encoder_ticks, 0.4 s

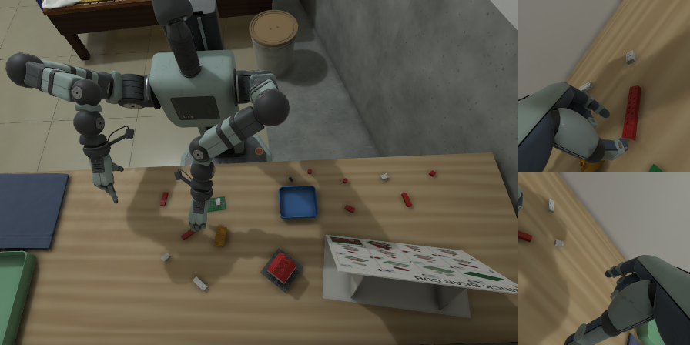R joints 161 46 63 126 75 -17 -13, 417 -201 195, 0 0 -100, 100 0 0, 61, tips 13 -11 103, 13 89 104, 5 37 62, -9 33 55. L joints 133 12 59 115 52 12 2, 490 8 44, 7 -6 -100, -98 17 -8, 22, tips 12 -16 104, 12 -63 106, 5 -37 62, -8 -34 55. Torso joints 535. Base. Camera 786 239 1037, -42 -3 -91, 2 100 -4
3877,2567,2763,3477,2901,1850,1897,61,13,-11,103,13,89,104,5,37,62,-9,33,55,3558,2184,2720,3359,2643,2187,2075,22,12,-16,104,12,-63,106,5,-37,62,-8,-34,55,535,0,0,2048

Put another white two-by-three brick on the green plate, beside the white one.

3878,2568,2763,3478,2901,1850,1898,61,13,-10,103,14,89,104,5,37,62,-9,33,55,3471,2113,2697,3071,2458,2030,1704,22,12,-15,105,12,-63,106,5,-37,63,-8,-34,55,535,0,0,2048
